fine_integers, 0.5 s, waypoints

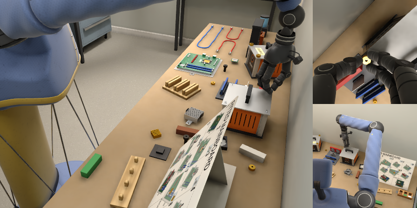R 934 -124 138, 1 0 -100, -95 -31 -1, 7, tips 0 -16 177, 15 14 177, -15 13 177. Base. Camera 463 -979 662, 4 82 -57, 100 -4 1
93443,-12420,13756,-25358,18444,-32,674,0,-1553,17654,1517,1404,17742,-1517,1339,17719,0,0,0

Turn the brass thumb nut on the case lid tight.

93353,-12628,13730,-13183,28487,67,0,0,-993,17448,1517,1089,17652,-1517,1059,17620,-6,-4,6
